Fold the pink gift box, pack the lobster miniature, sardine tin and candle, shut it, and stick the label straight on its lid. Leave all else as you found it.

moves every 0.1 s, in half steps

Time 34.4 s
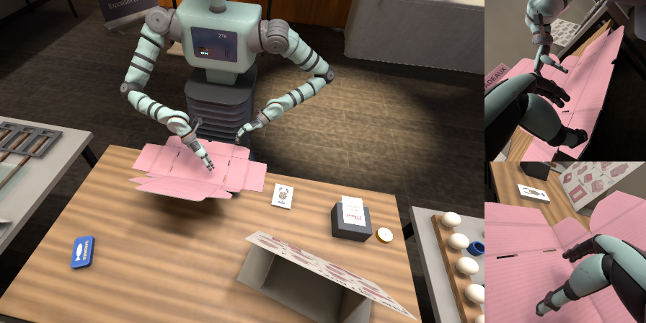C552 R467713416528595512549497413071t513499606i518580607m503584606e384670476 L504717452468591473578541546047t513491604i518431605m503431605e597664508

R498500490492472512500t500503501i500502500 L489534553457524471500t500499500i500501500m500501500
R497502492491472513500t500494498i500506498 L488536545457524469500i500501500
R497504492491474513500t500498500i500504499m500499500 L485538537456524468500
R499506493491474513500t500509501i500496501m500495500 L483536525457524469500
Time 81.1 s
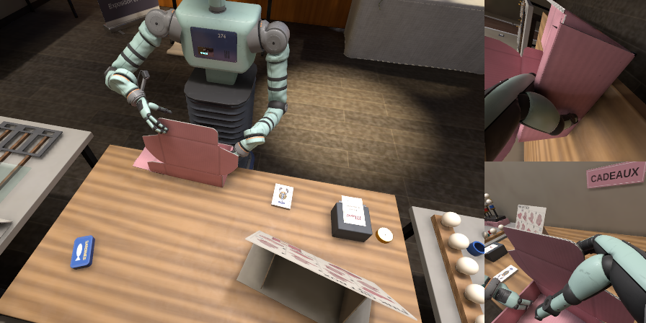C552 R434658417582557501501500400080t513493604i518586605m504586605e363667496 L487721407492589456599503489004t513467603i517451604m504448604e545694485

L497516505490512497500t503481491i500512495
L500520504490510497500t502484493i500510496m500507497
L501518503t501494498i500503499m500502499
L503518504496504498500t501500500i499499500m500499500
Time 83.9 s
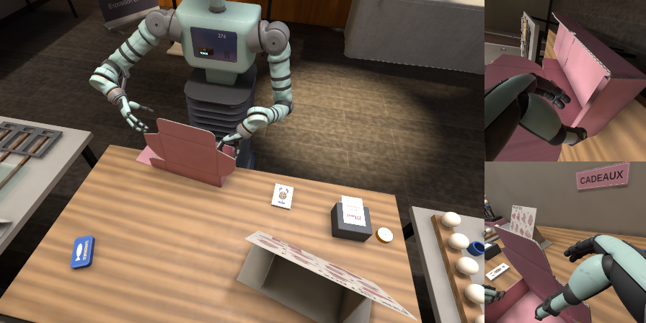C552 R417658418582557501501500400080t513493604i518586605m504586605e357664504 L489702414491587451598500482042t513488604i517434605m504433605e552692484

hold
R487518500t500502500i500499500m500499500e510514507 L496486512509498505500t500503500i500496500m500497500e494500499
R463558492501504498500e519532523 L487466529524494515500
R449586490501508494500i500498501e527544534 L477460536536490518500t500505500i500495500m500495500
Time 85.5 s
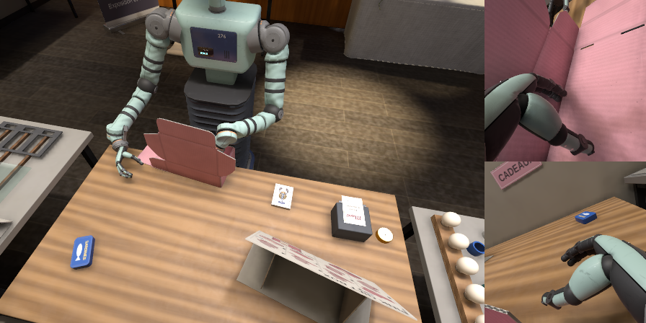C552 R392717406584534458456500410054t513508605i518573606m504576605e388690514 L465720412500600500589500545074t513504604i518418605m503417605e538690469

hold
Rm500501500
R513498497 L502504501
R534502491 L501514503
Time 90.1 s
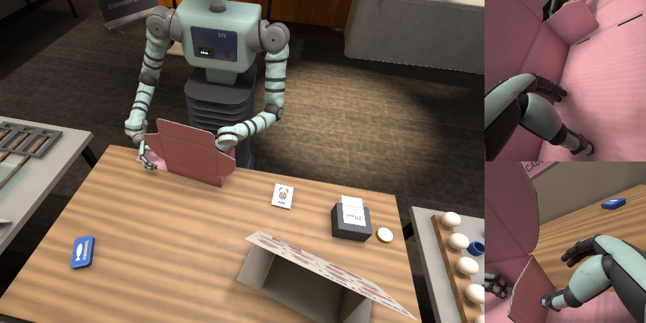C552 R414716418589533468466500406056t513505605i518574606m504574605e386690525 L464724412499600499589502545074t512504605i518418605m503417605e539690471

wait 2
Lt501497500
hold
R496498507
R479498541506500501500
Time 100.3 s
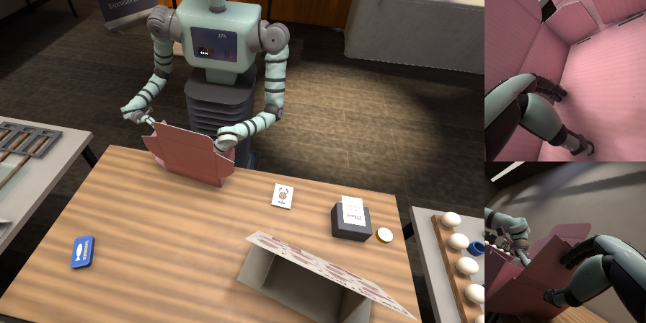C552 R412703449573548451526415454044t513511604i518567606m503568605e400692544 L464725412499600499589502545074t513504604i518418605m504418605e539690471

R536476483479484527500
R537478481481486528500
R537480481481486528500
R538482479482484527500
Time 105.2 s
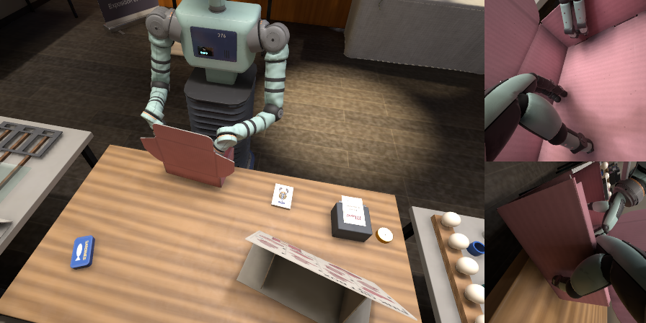C552 R427721424486590459593497463004t513532603i519548603m504550603e401695519 L464724412499600499589501545072t513502605i517419606m502417605e538690470

Li500499500
R504494500m500490496
Lt500499500i500501500
R503496499 Lt500497500i500503500m501502500
R502504501496498503500
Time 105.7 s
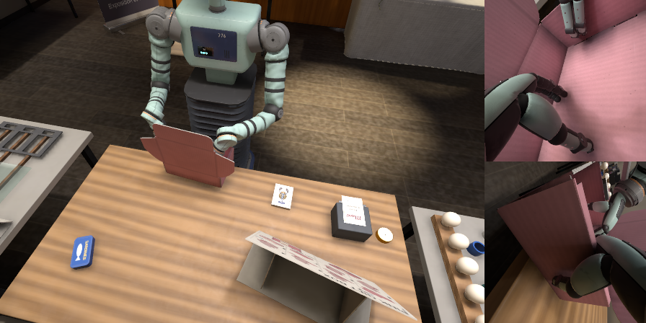C552 R427721424486590458593497463004t513532603i516548603m504549603e401695519 L464724412500600499589501545071t513502605i517420606m502417605e538690470

R502510501492496507500 Lt500498500i500501500
R499518502492496507500 Lt500499500i500499500m501502501
R499522502495498506500t502519492i501490496m500493497
R497522501497498505500t501505498i500498499m500498499 Lt500501500m501502501
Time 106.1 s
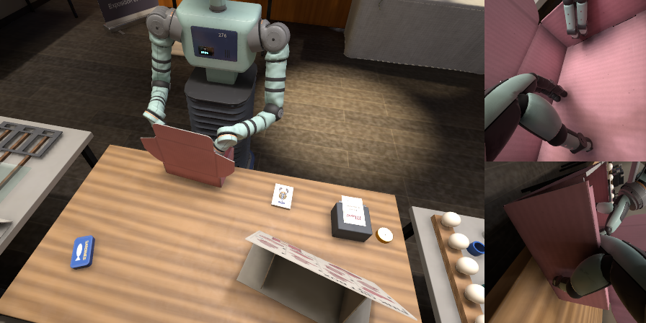C552 R427722424483587454593500464004t512532603i517548603m504549603e401695520 L464724412500600499589501545071t513501605i517419606m502416605e538690470

R497520501t501499500i500501500m500501500
Rt501499500i499501500m500502500 Lt500502500
Rt501501500m500501500
R496508500t501500500i500501500m500501500 Li500499500
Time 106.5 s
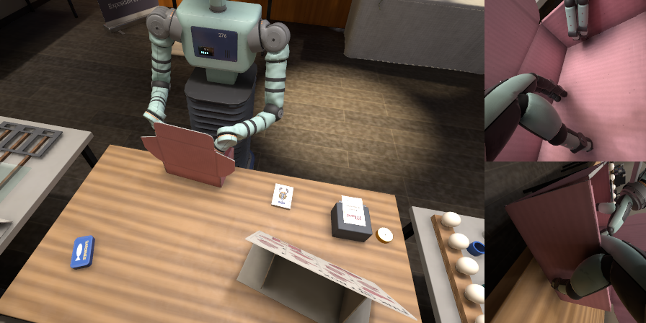C552 R427722424483588456594501465008t512529603i516549603m504551604e401695520 L464724412500600499589501545071t513501605i517419606m503416605e538690470

R496502500t501497499i500504500m500504500
R497496501t501486500i500515501m500511501
R497492501t500482501i501519502m500514502 Lm501501501
Rt500486501i501513501m500511501
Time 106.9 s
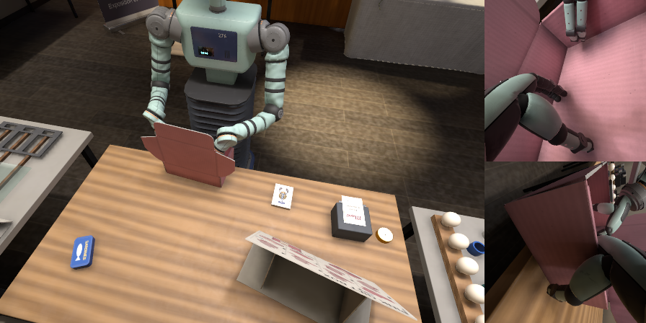C552 R426721424482587454594501465035t513516604i517565605m504562605e401695520 L464724412499600499589501545072t513502605i517418606m503417605e538690470

Rt500493501i501504501
Rm500503500 Lt499501500
hold
R502490501 L504508502
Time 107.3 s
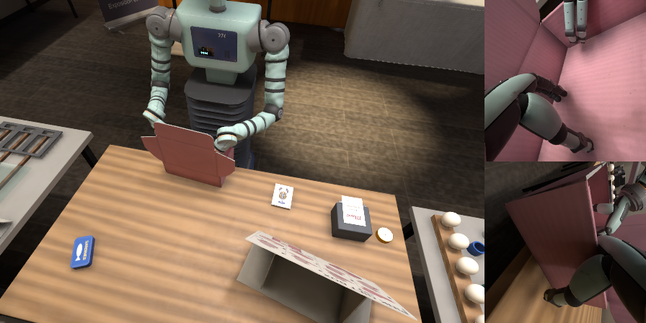C552 R426721424482587454594501465042t513512604i517566605m504566605e401695520 L464724412499600499589501545071t513502605i517418606m503417605e538690470

R502466505e501500498 L504498502
R503446508e498500495 L500488500i500501500
R503438508e494498490 L491484495t500499500i500502500m500502500
R503436508e492496485 L484486487t500502500i500499500m500500499e497484467
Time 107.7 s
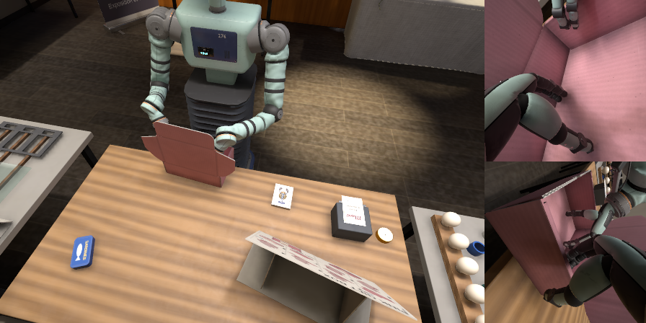C552 R427710425483587453594500465042t513512605i517566606m504567605e400695519 L463723411500600500590500545071t513502605i517419606m504418605e538690469

R503436508e491496482 L482490468e496474451
R503446508 L482496452m500499500
R502470505 L483498446
L484496444
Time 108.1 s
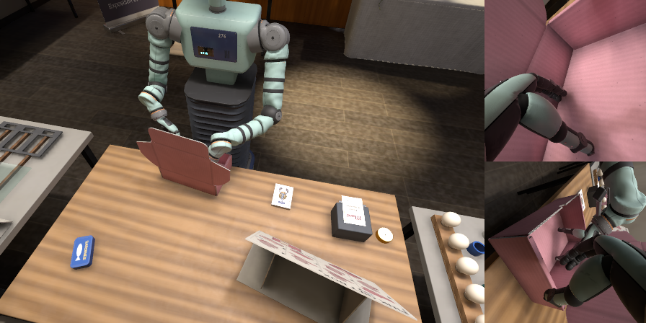C552 R427701427483587453594500465042t513512605i517566606m504567605e398694516 L459722400500600500590500544075t513504605i517417606m504417605e534684459

L484496444e483462446
L485496445e483460446
L485496445e471464456
L484496452e471464460
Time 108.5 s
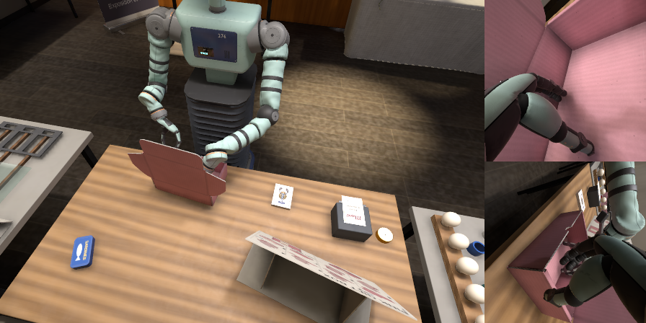C552 R427701427483587453594500465042t513512605i517566606m504567605e398694516 L455722388500600500590500544074t513504605i517417606m504417605e529676449

L490496463e479466467
L497492480e491476478
L503474508
L509454530
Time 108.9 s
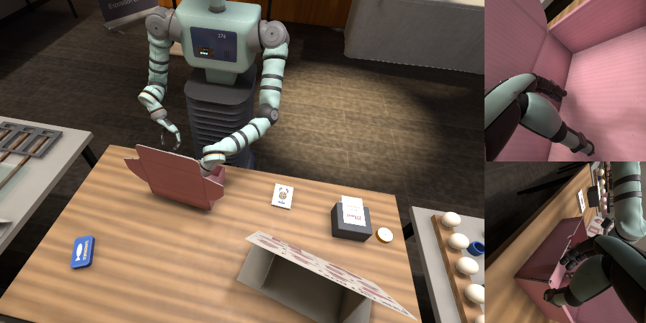C552 R427701426483587453594500465042t513512605i517566606m504567605e398694516 L454719386500600500590500545074t513504605i517417606m504417605e528672444

L514440539
L513430540
L512424538
L510432532
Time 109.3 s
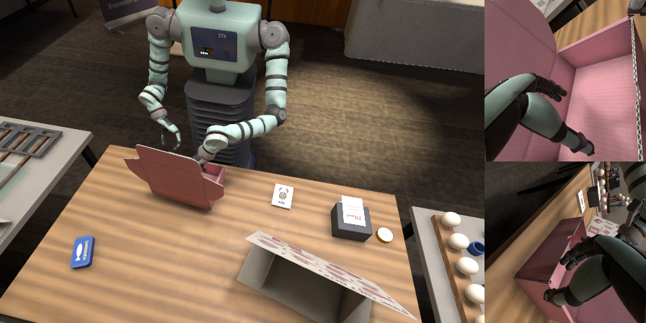C552 R427701427483587453594500465042t513512605i517566606m504567605e398694516 L457704393500600499589501545074t513504605i517417606m504417605e536673445

L505460521
hold
hold
hold
hold
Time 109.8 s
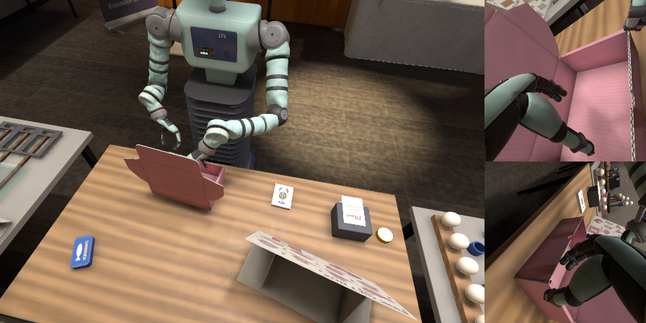C552 R427701427483587453594500465042t513512605i517566606m504567605e398694516 L457701395500600500590500545074t513504605i517417606m504417605e538672444

hold
R501496503
hold
R501496503
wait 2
R484496510498500499500 L554490505496500500500t500501500i500499500m500499500
R468496519 L608484508490500502500t500503499i500497499m500496500
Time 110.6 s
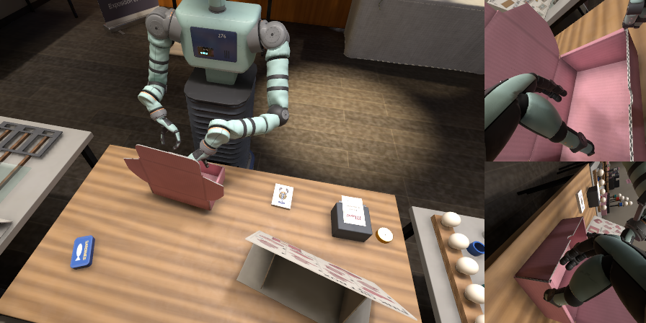C552 R425701427483587453594500465042t513512605i517566606m504567605e397693517 L462700395500600499590501545075t513505605i517417606m504417605e542673445

R464498522497500501500 L630486511490500502500
R463500519497500501500 L630492511493498501500t500503499i500497499m500497500e601502545
R460504517 L629500508t500504499i500496499m500497500e593496550
R460504516 L628506505t500502500i500499500m500499500e588488548
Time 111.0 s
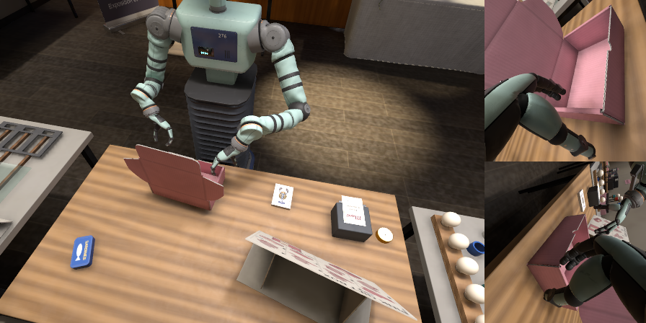C552 R417702431483586452594499465042t513512605i517566606m504567605e392692523 L489699396498600493589505545080t512508604i517413604m504413605e564673455

R465504511 L627510502504502497500t500502500i500498500m500497500e582480547
R470502509502500501500 L625512502506500496500t500501500m500498500e571476541
R478500509 L610510500508500497500
R483500507502500501500 L585508501510502498500
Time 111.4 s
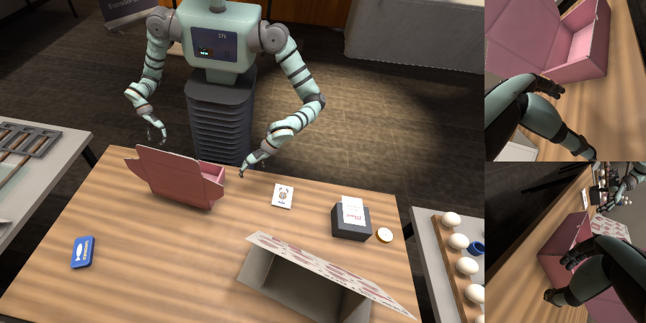C552 R411703434483586452594500466042t513512605i517566606m504567605e388691526 L516702396499600497589502545080t512510603i517411604m504411605e580669464

R489500503 L547502500507502499500
hold
hold
L498498504
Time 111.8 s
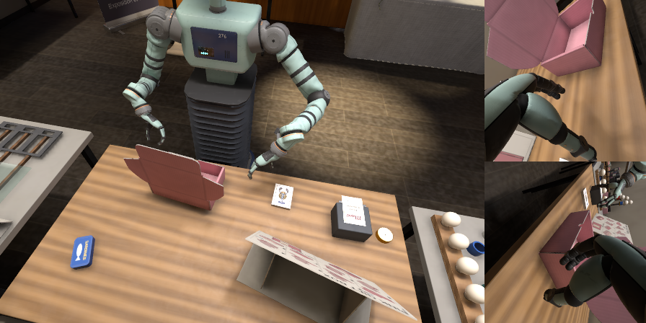C552 R409703434483587453594500466042t513512605i517566606m504567605e387691527 L522703396500600500590500544080t512510603i517411604m504410605e583666465

B501500500
B509499500
B524497500
B538496500
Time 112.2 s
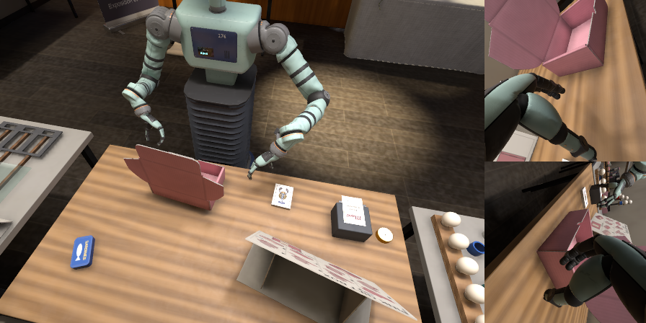C552 R409702431482586452594500466042t513512605i517566606m504567605e386691522 L521702394499600499590501544080t512510603i517411604m504410605e581666460

B548495500
R495504488 B551495500
B547495500
B537496500
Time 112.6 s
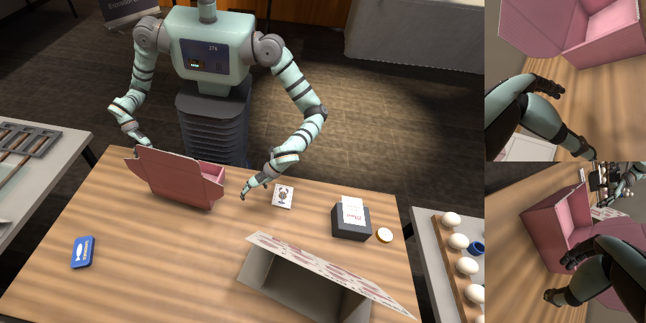C552 R401704408483587454594500466042t513512605i517566606m504567605e380691502 L514704370500600501590500544080t512510603i517411604m504410605e575667440

B522498500
hold
hold
hold
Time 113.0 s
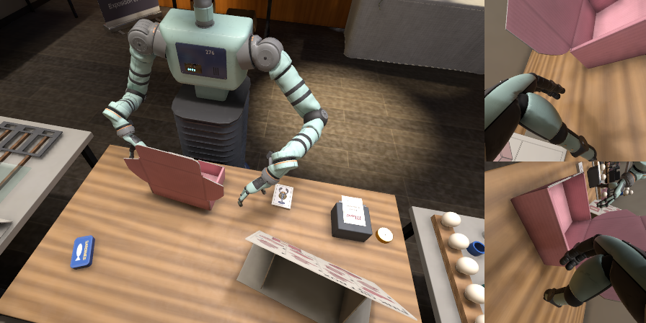C552 R400703404483586453594500466042t513512605i517566606m504567605e378691498 L513703367500600500590500544080t512510603i517411604m504410605e574666436

hold
hold
hold
hold
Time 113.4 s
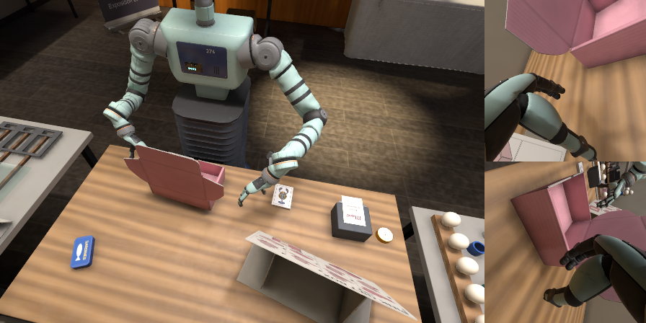C552 R400703403483587453594500466042t513512605i517566606m504567605e378691497 L512703366500600500590500544080t512510603i517411604m504410605e573667435

hold
hold
hold
L536496518502520496500
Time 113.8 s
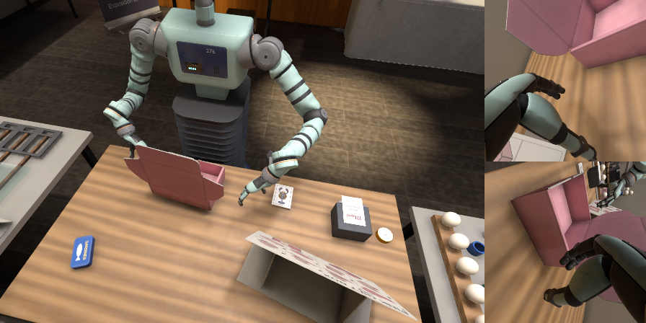C552 R400703404483586453594500466042t513512605i517566606m504567605e378691497 L513703366500600500590500544080t512510603i517411604m504410605e574666435

L574494536505538496500
L590494544503546495500
L592496548500548496500
L588500548499548497500e530478529
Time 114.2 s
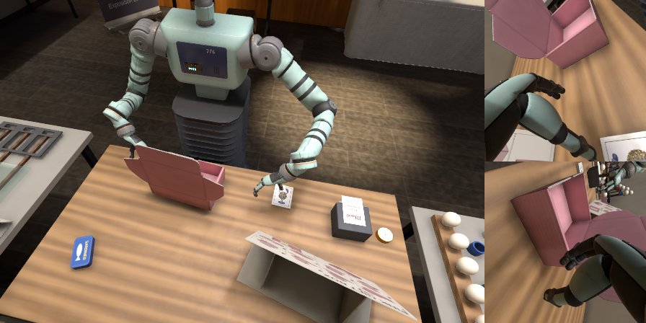C552 R400703404483587453594500466042t513512605i517566606m504567605e378691497 L530702374503600500599497514080t512510603i517411604m504410605e583659441

L581506544499548497500
L563518535501548503500
L542524524503546508500
L520516513504528506500
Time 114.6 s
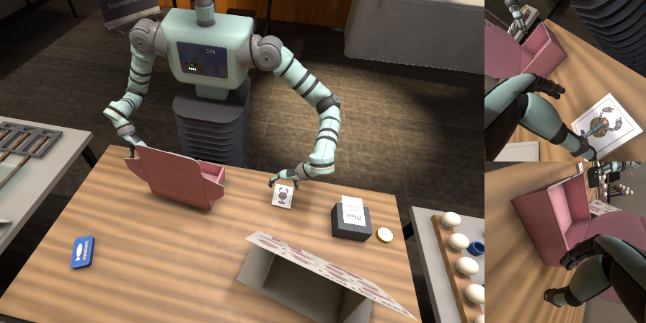C552 R400703404483586453594500466042t513512605i517566606m504567605e378691497 L544706381500600499598500479080t512510603i517411604m504410605e585657443

hold
hold
hold
hold
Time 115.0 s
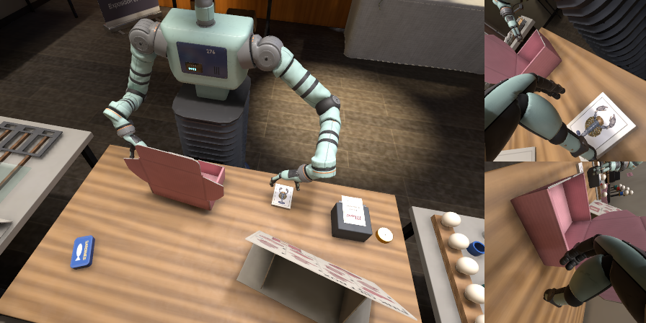C552 R400703404483586453594500466042t513512605i517566606m504567605e378691497 L545707382500600500597500475080t512510603i517411604m504410605e585657443

hold
hold
hold
L497526501
L498554499
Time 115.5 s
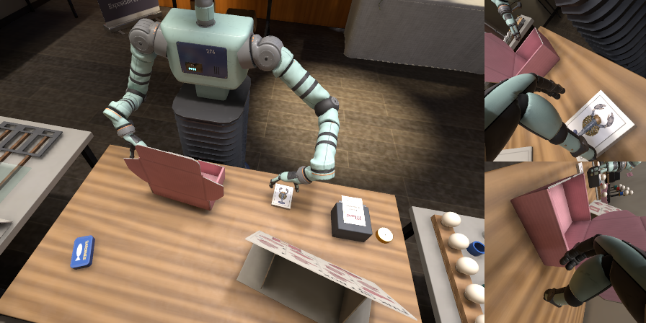C552 R400703404483586453594500466042t513512605i517566606m504567605e378691497 L545711382500600500597501475080t512510603i517411604m504410605e584659443

L500560500
L500556500
L499544502
L499530502
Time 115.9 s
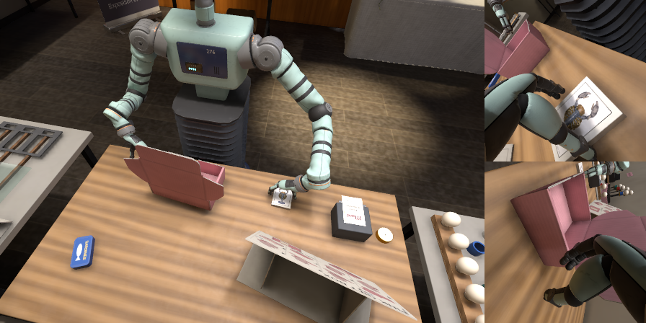C552 R400703404483587453594500466042t513512605i517566606m504567605e378691497 L545723381499600500597501475080t512510603i517411604m504410605e579665442

L499516502
hold
hold
Lt500493501i500505501m500503500
Lt500491501i500507501m500508500
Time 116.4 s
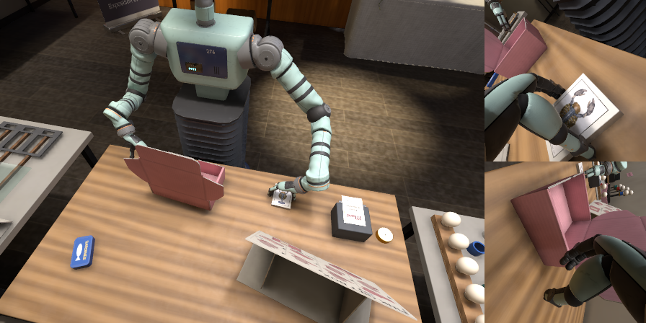C552 R400703404483587453594500466042t513512605i517566606m504567605e378691497 L545725381500600500597500475080t513507604i517414605m504412605e578666442

Li500507501m500511500
Lt500500501i500505500m500505500
Lt500497501i500501501m500499500
Lt500489501i500503501m500499500
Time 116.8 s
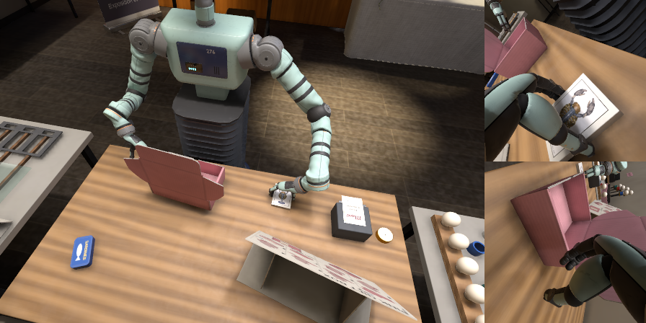C552 R400703404483587453594500466042t513512605i517566606m504567605e378691497 L545725381500600500597500475075t512505605i517417606m504417605e578666442

Lt501481501i500507501m500504500
Lt501481501i500512501m500507500
L499494502i500513501
L499486502
L501476503
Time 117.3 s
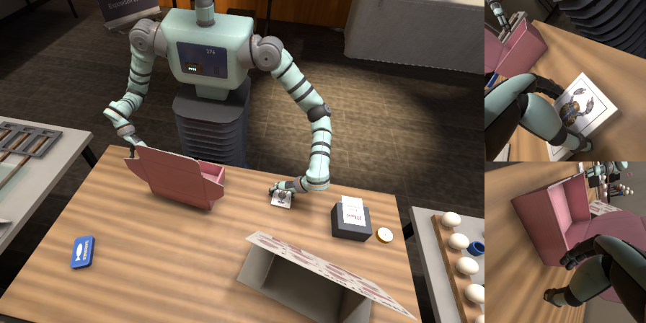C552 R400703404483587453594500466042t513512605i517566606m504567605e378691497 L545724381500600500597500475071t513501605i518418605m504417605e579666442

L500460504
L498446504
L499440502
L499444502
